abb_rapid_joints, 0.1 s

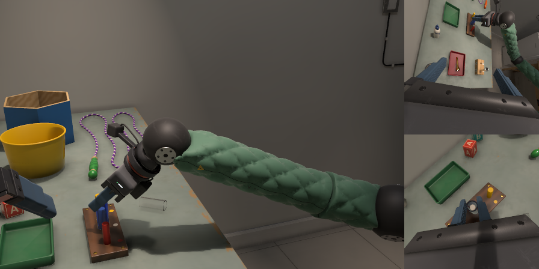R joints 49 30 -37 90 -146 72 23, 1007 -220 77, 71 14 -69, 19 -98 0, 24. L joints 59 42 -34 105 -87 82 7, 807 173 291, 22 -72 -66, -75 -56 36, 110. Torso joints 584. Camera 472 396 518, 41 -84 -35, -90 -44 -1
T_ROB_R: MoveAbsJ [49.5,29.9,-37.0,90.3,-146.5,71.5,23.3], vmax, fine, tool0;
T_ROB_R: g_MoveTo 24.1;
T_ROB_L: MoveAbsJ [59.1,42.0,-34.0,105.2,-87.1,81.9,6.7], vmax, fine, tool0;
T_ROB_L: g_MoveTo 110.0;
Set_torso [584.1];

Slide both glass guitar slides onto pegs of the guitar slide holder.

T_ROB_R: MoveAbsJ [49.5,29.9,-37.0,90.3,-146.4,71.6,23.3], vmax, fine, tool0;
T_ROB_R: g_MoveTo 50.1;
